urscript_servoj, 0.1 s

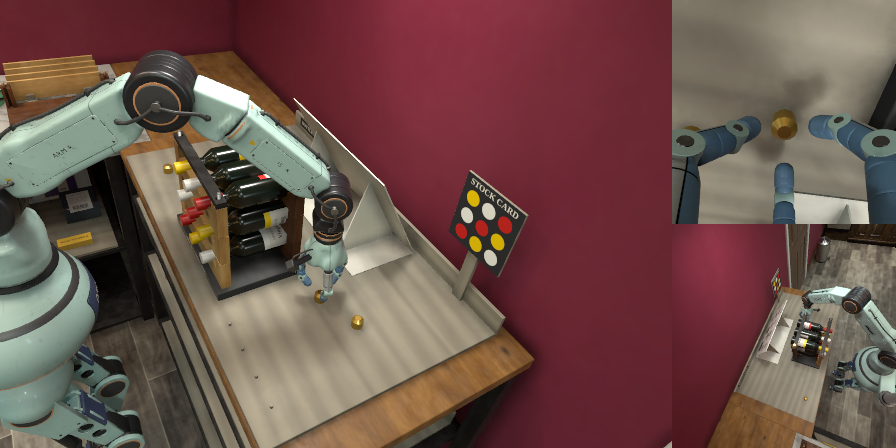R joints 25 46 79 3 50 -97, 537 -252 61, 0 0 -100, 33 94 0, 46, tips 0 -30 147, 27 16 147, -27 16 147. Torso joints 311. Base. Camera 121 -854 868, 44 62 -65, 86 -50 11
servoj([0.4318, 0.8070, 1.3840, 0.0473, 0.8688, -1.6911])
rq_move(172)
set_thumb([0.000, -0.030, 0.147])
set_index([0.027, 0.016, 0.147])
set_middle([-0.027, 0.016, 0.147])
set_torso([0.311])
set_base([0.000, 0.000, 0.0000])

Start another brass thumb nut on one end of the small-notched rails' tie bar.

servoj([0.4308, 0.8346, 1.3858, 0.0483, 0.8393, -1.6917])
rq_move(210)
set_thumb([0.000, -0.019, 0.147])
set_index([0.017, 0.010, 0.147])
set_middle([-0.017, 0.010, 0.147])
